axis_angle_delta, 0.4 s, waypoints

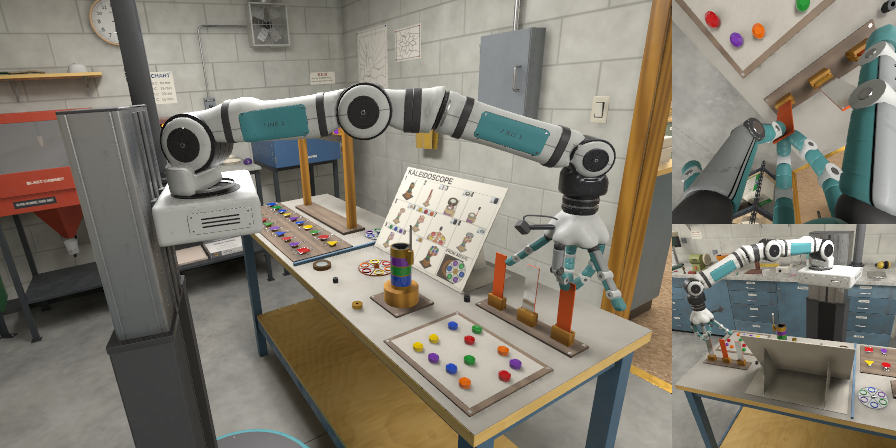R 738 -317 140, 0 0 -100, 98 22 0, 6, tips 0 -10 146, 112 -37 130, 8 10 147, -6 8 147, -112 -37 130. Base. Camera 121 -896 535, 23 92 -32, 96 -26 -6

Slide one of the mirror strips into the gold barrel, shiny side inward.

position: -0.1 0.0 0.5; gripper: 0.0; thumb: 0.0 0.4 0.0; index: 0.1 0.0 -0.1; middle: -0.6 -0.7 0.2; ring: 0.3 -0.5 0.0; little: -0.1 0.0 -0.1
base: 0.0 0.0 0.0
